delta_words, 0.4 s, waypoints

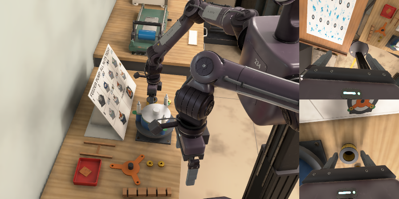R 58 1204 1366, 0 100 0, 12 0 99, 72. L 117 704 561, 0 100 0, -14 0 99, 110. Base. Camera 1245, 2 66 75, 100 -4 0

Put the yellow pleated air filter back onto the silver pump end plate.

R right 1 down 6 near 1 tipaway 0 L right 0 tipaway 0 B500500500
